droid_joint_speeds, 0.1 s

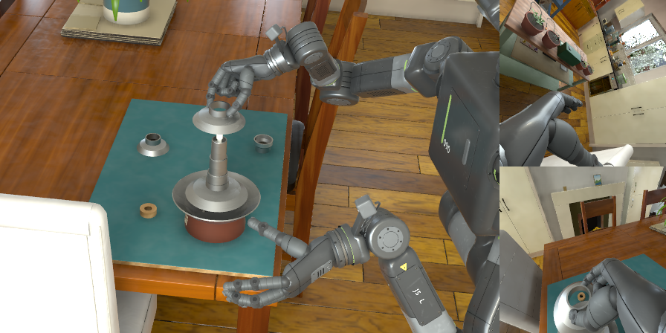R joints 43 46 -22 128 31 -96 100, 502 -244 1090, 50 46 -74, 68 -73 0, 26, tips 15 16 124, 14 71 125, 7 45 62, -10 42 56, -22 42 51. L joints 21 26 -1 133 6 -77 132, 521 290 1130, 90 -43 -1, -39 -83 41, 96, tips 15 12 123, 21 -106 124, 4 -106 125, -13 -107 122, -28 -104 102. Torso joints 313. Base. Camera 692 1267 1958, -14 -82 -55, -99 13 6

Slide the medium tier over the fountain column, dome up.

[-0.05, 0.00, -0.03, 0.04, -0.06, 0.04, 0.01, 0.88, 0.000, 0.000, 0.000, 0.000, 0.000, 0.000, 0.000, 0.000, 0.000, 0.000, 0.000, 0.000, 0.000, 0.000, 0.000, 0.00, 0.00, 0.00, 0.00, 0.00, 0.00, 0.00, 0.00, 0.000, 0.000, 0.000, 0.000, 0.000, 0.000, 0.000, 0.000, 0.000, 0.000, 0.000, 0.000, 0.000, 0.000, 0.000, 0.000, 0.000, 0.000, 0.00]
